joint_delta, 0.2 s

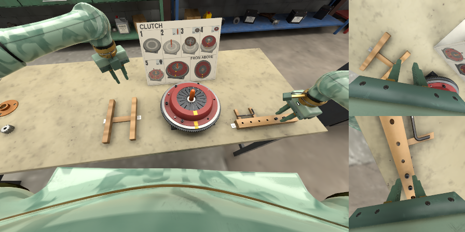R joints 23 72 -24 97 104 -103 -51, 403 -493 55, 1 0 -100, 99 13 1, 29. L joints 92 44 -88 92 121 -108 -60, 522 245 159, 1 0 -100, 62 -79 0, 30. Torso joints 350. Base. Camera 128 1 529, 49 1 -87, 2 -100 0

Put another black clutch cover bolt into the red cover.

R502488497489489502491500 L500500500499500500500500 B500500500
